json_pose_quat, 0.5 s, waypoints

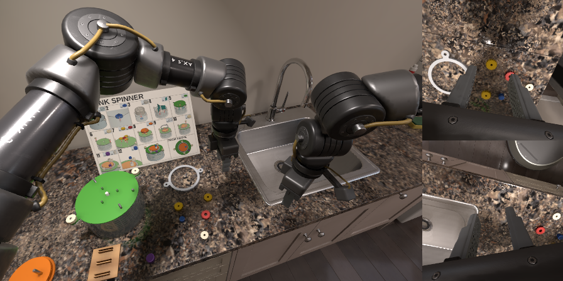R 430 -158 211, 0 0 -100, -79 61 0, 35. L 548 28 183, 0 0 -100, -92 -39 0, 44. Base. Camera 132 11 673, 72 9 -69, 13 -99 0
{"right": {"position": [0.430, -0.158, 0.211], "rotation": [0.001, 0.439, -0.898, 0.002], "gripper": 0.035}, "left": {"position": [0.548, 0.028, 0.183], "rotation": [0.001, 0.832, -0.554, 0.000], "gripper": 0.044}, "base": [0.000, 0.000, 0.000]}

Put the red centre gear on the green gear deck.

{"left": {"position": [0.499, 0.050, 0.128], "rotation": [-0.012, 0.955, -0.294, -0.043]}}
